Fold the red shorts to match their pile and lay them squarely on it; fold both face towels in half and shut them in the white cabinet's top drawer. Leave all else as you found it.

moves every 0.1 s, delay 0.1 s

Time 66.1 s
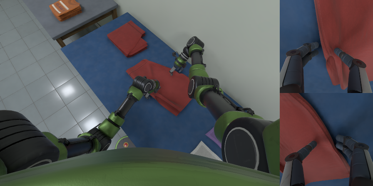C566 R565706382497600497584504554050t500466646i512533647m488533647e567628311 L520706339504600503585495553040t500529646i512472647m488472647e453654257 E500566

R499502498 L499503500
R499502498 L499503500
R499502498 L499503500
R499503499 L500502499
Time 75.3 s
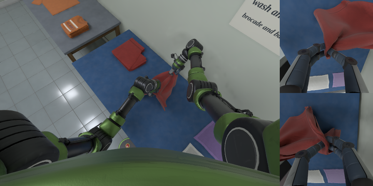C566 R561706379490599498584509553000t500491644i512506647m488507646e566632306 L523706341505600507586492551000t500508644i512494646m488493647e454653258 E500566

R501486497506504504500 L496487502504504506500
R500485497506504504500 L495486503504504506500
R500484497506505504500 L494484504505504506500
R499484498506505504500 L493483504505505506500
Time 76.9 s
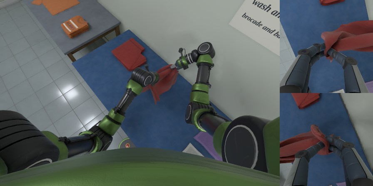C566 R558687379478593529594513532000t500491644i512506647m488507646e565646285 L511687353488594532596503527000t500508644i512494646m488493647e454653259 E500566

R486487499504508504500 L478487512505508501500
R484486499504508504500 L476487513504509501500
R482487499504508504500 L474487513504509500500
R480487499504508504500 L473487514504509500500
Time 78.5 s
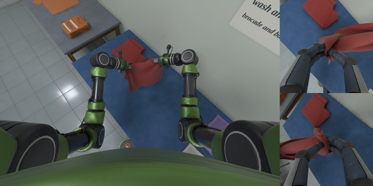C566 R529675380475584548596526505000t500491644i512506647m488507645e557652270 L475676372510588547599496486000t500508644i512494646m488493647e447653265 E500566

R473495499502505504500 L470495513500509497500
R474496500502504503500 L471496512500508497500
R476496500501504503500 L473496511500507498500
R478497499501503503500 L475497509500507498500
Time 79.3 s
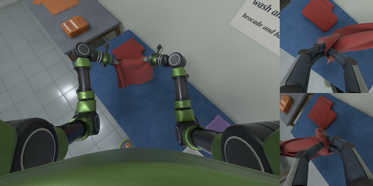C566 R513674381474581552594533497000t500491644i512506647m488507646e554652267 L458674379523587544595490470000t500508644i512494646m488493647e441649277 E500566

R495499498 L494498502
L498499500500501500500
R500498499
R501498499500500500500
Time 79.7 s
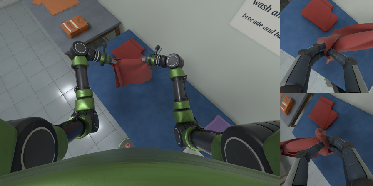C566 R512674381474580553594534496000t500491644i512506647m488507646e554653266 L456674380524587543594489468000t500508644i512494646m488493647e440649279 E500566

hold
hold
hold
hold
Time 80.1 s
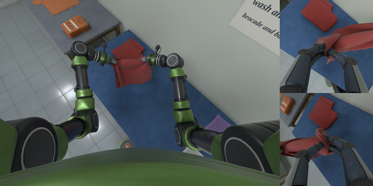C566 R512674381474581553594533496000t500491644i512506647m488507646e554652266 L456674380524587543594489468000t500508644i512494646m488493647e440649279 E500566

L501498498
R502499498 L502498498
hold
hold
hold
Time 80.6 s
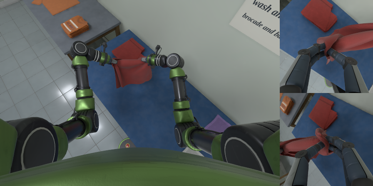C566 R512674381474581553594533496000t500491644i512506647m488507646e554652266 L457674380524587543594489468000t500508644i512494646m488493647e440649279 E500566

R500499499
hold
hold
hold
hold
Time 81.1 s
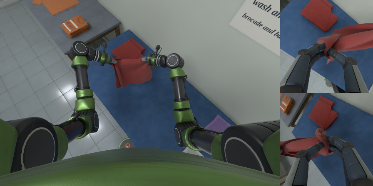C566 R512674381474581553594533496000t500491644i512506647m488507646e554652266 L457674380524587543594489468000t500508644i512494646m488493647e440649278 E500566

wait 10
B501503498
B503507495
B505513490
B507519486
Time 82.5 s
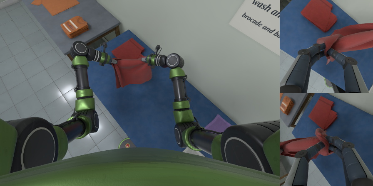C566 R512674381473581553594534496000t500491644i512506647m488507646e552652267 L456674380524587543594489468000t500508644i512494646m488493647e438649280 E500566

B509525482
B511531479
B513536475
B515540471
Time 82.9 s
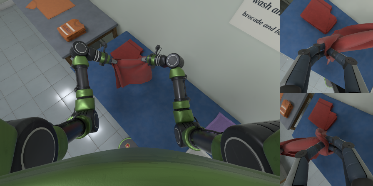C566 R512674381473581553594534496000t500491644i512506647m488507646e551652267 L456674380524587543594489468000t500508644i512494646m488493647e438649280 E500566

B517544468
B519549465
B521553462
B522556459
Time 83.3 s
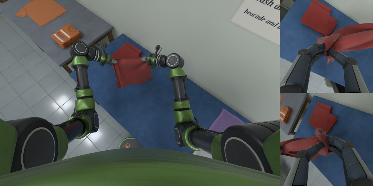C566 R512674381473581553594534496000t500491644i512506647m488507646e553652267 L457674380524587543594489468000t500508644i512494646m488493647e439649279 E500566

B523559457
B525563455
B526565454
B527566452
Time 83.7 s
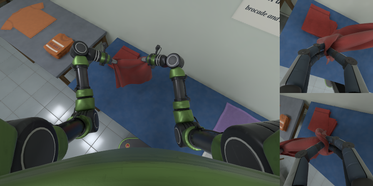C566 R512674381473581553594534496000t500491644i512506647m488507646e553652267 L457674380524587543594489468000t500508644i512494646m488493647e440649279 E500566

B527567451
B527568450
B527569451
B528569451
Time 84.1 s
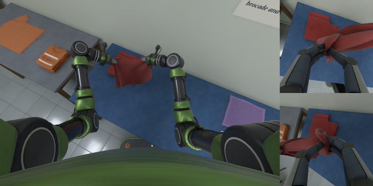C566 R512674381474581553594533496000t500491644i512506647m488507646e554652267 L457674380524587543594489468000t500508644i512494646m488493647e440649279 E500566

B528568451
B527566451
B526565452
B525563454
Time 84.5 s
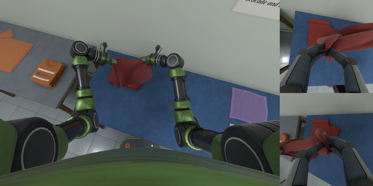C566 R513674381474581553594533496000t500491644i512506647m488507646e554652267 L457674380525587543594489468000t500508644i512495646m488493647e441649279 E500566

B524561456
L501499498 B523558459
B521554461
B519550463
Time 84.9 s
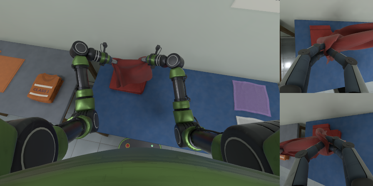C566 R512674381474581553594533496000t500491644i512506647m488507646e554652266 L457674380525587543594489468000t500508644i512495646m488493647e441649279 E500566

B518547466
B516543470
B514537473
B512532477
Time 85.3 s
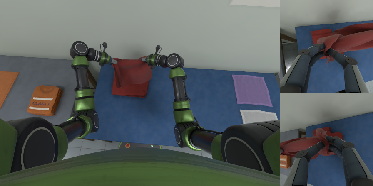C566 R513674381474581553594533496000t500491644i512506647m488507646e553652266 L457674380525587543594489468000t500508644i512495646m488493647e440649279 E500566

B510527481
B508522485
B506516488
B504510492
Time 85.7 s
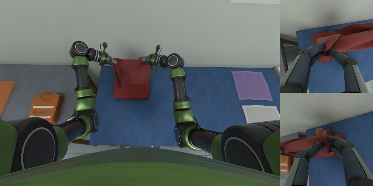C566 R513674381474581553594533496000t500491644i512506647m488507646e554652266 L457674380525587543594489468000t500508644i512495646m488493647e441649278 E500566

hold
hold
hold
hold
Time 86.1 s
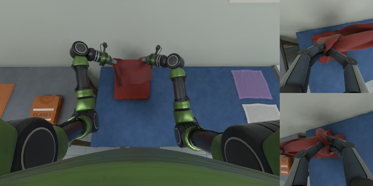C566 R513674381474581553594533496000t500491644i512506647m488507646e554652266 L457674380525587543594489468000t500508644i512495646m488493647e440649278 E500566

hold
hold
hold
hold
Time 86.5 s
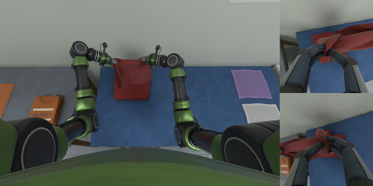C566 R512674381474581553594533496000t500491644i512506647m488507646e553652266 L457674380524587543594489468000t500508644i512495646m488493647e440649279 E500566

hold
R501499498
hold
hold
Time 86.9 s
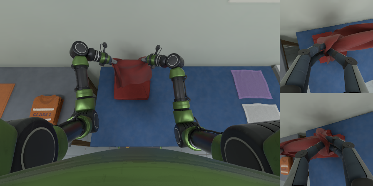C566 R512674381474581553594533496000t500491644i512506647m488507646e553652266 L457674380524587543594489468000t500508644i512495646m488493647e440649278 E500566

hold
hold
hold
hold
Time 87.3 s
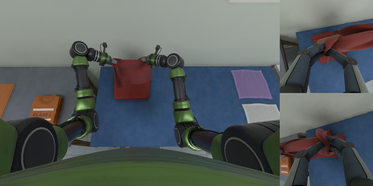C566 R512674381474581553594533496000t500491644i512506647m488507646e554652266 L457674380524587543594489468000t500508644i512495646m488493647e440649278 E500566

hold
hold
hold
hold
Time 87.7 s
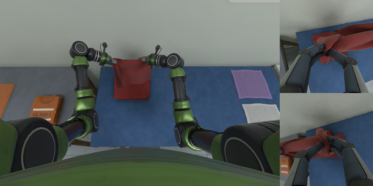C566 R512674381474581553594533496000t500491644i512506647m488507646e553652266 L457674380524587543594489468000t500508644i512495646m488493647e440649278 E500566

hold
hold
hold
hold
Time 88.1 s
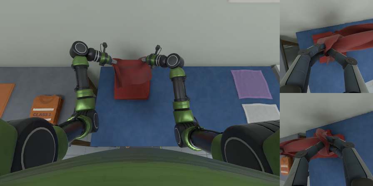C566 R512674381474581553594533496000t500491644i512506647m488507646e554652266 L457674380524587543594489468000t500508644i512495646m488493647e440649278 E500566

hold
hold
hold
hold
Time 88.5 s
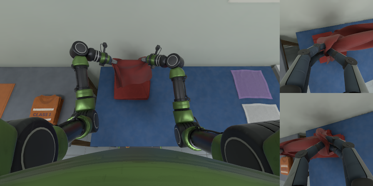C566 R512674381474581553594533496000t500491644i512506647m488507646e554652266 L457674380524587543594489468000t500508644i512495646m488493647e440649278 E500566

hold
hold
hold
hold
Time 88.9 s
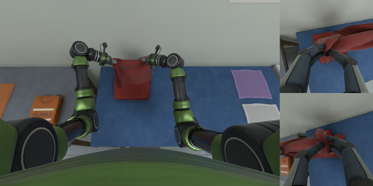C566 R512674381474581553594533496000t500491644i512506647m488507646e554652266 L457674380524587543594489468000t500508644i512495646m488493647e440649278 E500566

hold
hold
hold
hold
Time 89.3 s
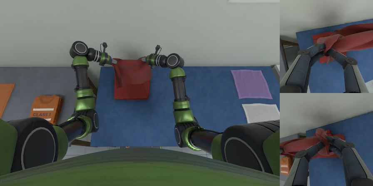C566 R512674381474581553594533496000t500491644i512506647m488507646e554652266 L457674380524587543594489468000t500508644i512495646m488493647e440649278 E500566

hold
hold
hold
hold
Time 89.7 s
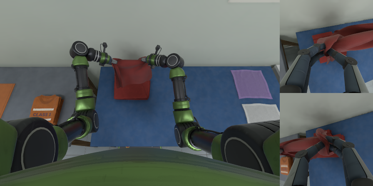C566 R512674381474581553594533496000t500491644i512506647m488507646e554652266 L457674380524587543594489468000t500508644i512495646m488493647e440649278 E500566

hold
hold
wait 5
R501499500501500501500 L500498500
R500499501502500501500 L500498502502500499500
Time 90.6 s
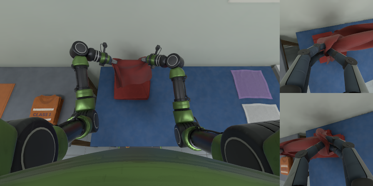C566 R512674381474581553594533496000t500491644i512506647m488507646e554652266 L457674380524587543594489468000t500508644i512495646m488493647e440649278 E500566

R500499503504499501500 L499498503503500498500
R500499504505499501500 L499498504504500498500
R500499506506498502500 L498498505504501497500
R500498506506498503500 L498498506505501497500
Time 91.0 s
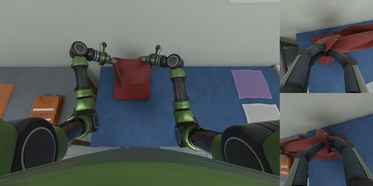C566 R512674383472578556594535499000t500491644i512506647m488507646e554653266 L456674382526585546594488468000t500508644i512495646m488493647e440649279 E500566

R500498508507497503500 L498498508506501496500
R500498508508497503500 L498498508507500496500
R500498509509497502500 L498498509507501496500
R500498509509497502500 L497498509507501496500
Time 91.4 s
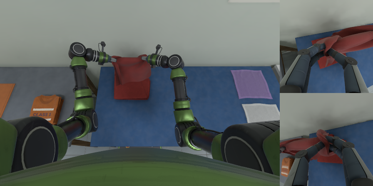C566 R512673386467572561592538505000t500491644i512506647m488507646e554652267 L456673385530580552593486466000t500508644i512495646m488493647e439649279 E500566

R500499509509496503500 L497498510507501495500
R499498510509496503500 L497498510508501495500
R499499510510496503500 L497497510508501495500
R499498511510496503500 L497497511508501495500
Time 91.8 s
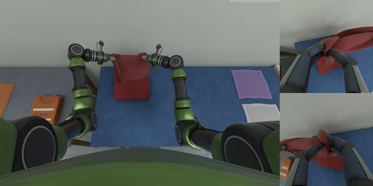C566 R511673389463564567591540513000t500491644i512506647m488507645e554652268 L455673389535574557592484464000t500508644i512495646m488493647e438648279 E500566

R500498511510496503500 L497497511508502495500
R500498511510495503500 L497498511508502495500
R500498511510495502500 L497498510508502495500
R500499510510495502500 L497498510508502495500
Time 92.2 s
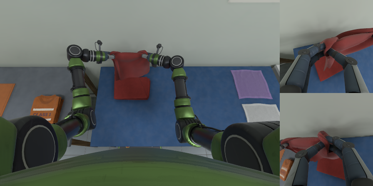C566 R511673393458557571589540521000t500491644i512506647m488506645e555652270 L454673392540568562590483461000t500508644i512495646m488493647e437648281 E500566

R500498510509496502500 L498498510508502495500
R500498510509496502500 L498498510508502496500
R500498510509496502500 L498498510508502496500
R500498509508496502500 L498498509508502496500
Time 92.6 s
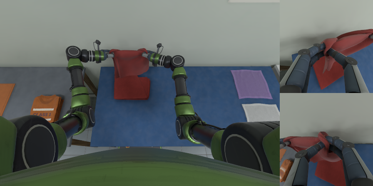C566 R510672397453547574587540530000t500491644i512506647m488506645e555650274 L453672397545559567588482457000t500508644i512495646m488493647e435646283 E500566

R500498509508497502500 L498498508507502496500
R499498508507497501500 L498498507506502497500
R499499506507497501500 L498498507506502497500
R500498506506497501500 L498498506505502497500
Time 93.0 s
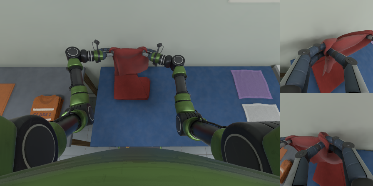C566 R510672400450541576585538536000t500491644i512506647m488506645e555649277 L453672399548553570587481454000t500508643i512495646m488493647e434646285 E500566

R500498505505497501500 L499499505504502497500
R500498504504498501500 L499498504504501498500
L500498502503501499500
hold
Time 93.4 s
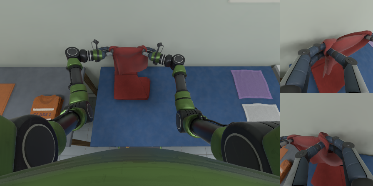C566 R510672402447536577584537541000t500491644i512506647m488506645e555648280 L452672402551548571585481451000t500508643i512495646m488493647e433644287 E500566

hold
hold
hold
R501502499 L500502499
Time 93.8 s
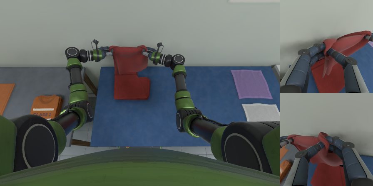C566 R510672402447536577584537541000t500491644i512506647m488506645e555648280 L452671402552547571585481451000t500508643i512495646m488493647e433644287 E500566

R501509499e500508503 L500509499e499508502
R501518499e500517503 L500518499e499517502
R501526499e500525503 L500526498e500525502
R501528499e500527503 L500528498e500527502
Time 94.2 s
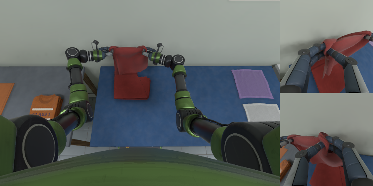C566 R510672403447536577584537541000t500491644i512506647m488506645e555648281 L452672402552547571585481451000t500508643i512495646m488493647e433644287 E500566

R501526498e500527502 L500526498e500527502
R501519498e500523502 L500519499e500523502
hold
hold
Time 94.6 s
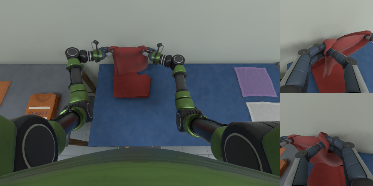C566 R510672402447536577583537541000t500491644i512506647m488506645e555648280 L452672402552548571585481451000t500508643i512495646m488493647e433644287 E500566

L501499498
hold
hold
hold
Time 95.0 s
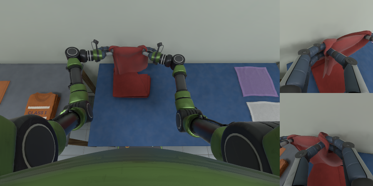C566 R510672402447536577584537541000t500491644i512506647m488506645e555648280 L452672402552547571585481451000t500508643i512495646m488493647e433644287 E500566

hold
hold
hold
hold
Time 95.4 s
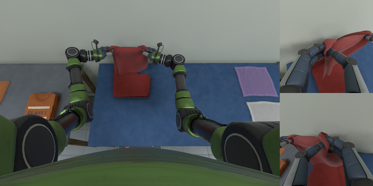C566 R510672402447536577584537541000t500491644i512506647m488506645e555648280 L453672402552547571585481451000t500508643i512495646m488493647e433644287 E500566

hold
hold
hold
hold
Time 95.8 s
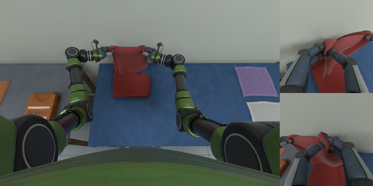C566 R510672402447536577584537541000t500491644i512506647m488506645e555648280 L453672402552547571585481451000t500508643i512495646m488493647e433644287 E500566

hold
hold
hold
hold
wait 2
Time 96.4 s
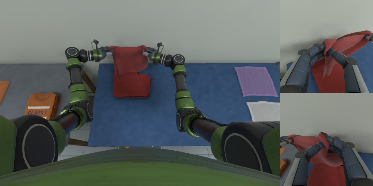C566 R510672402447536577584537541000t500491644i512506647m488506645e555648280 L453672402552547571585481451000t500508643i512495646m488493647e433644287 E500566

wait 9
L500498499
hold
hold
R500498498501501499500 L500499501501501500500
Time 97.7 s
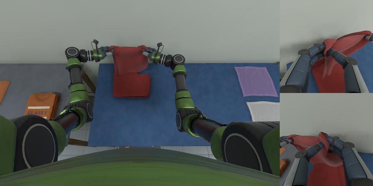C566 R510672402447536577584537541000t500491644i512506647m488506645e555648280 L452672402552547571585481451000t500508643i512495646m488493647e433644287 E500566

R500499497501502499500 L500499502501502500500
R500499496501504499500 L499499504501503499500
R499500495501505499500 L499500505501504499500
R499499495501506499500 L499499507501505499500
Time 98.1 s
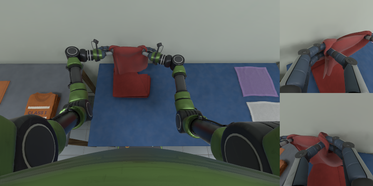C566 R510672402449536578585536539000t500491644i512506647m488506645e555649278 L452672403553547571584481449000t500508643i512495646m488493647e432643290 E500566

R499500494501506499500 L500500508501505500500
R499500494501507499500 L500500508501505500500
R499500494501507498500 L500500508501505500500
R499500494501507498500 L500500508502505500500
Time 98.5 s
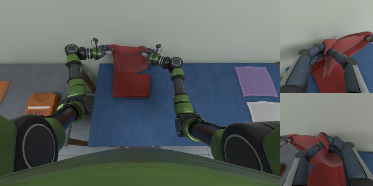C566 R509672401455536582588534533000t500491644i512506647m488506645e554650274 L452672406557546568581482444000t500508643i512495646m488493647e431639296 E500566

R499499495501506498500 L500499507502505499500
R499499495501506499500 L500499507501504499500
R499499496501505499500 L500499505501504499500
R499499496501505499500 L500499504
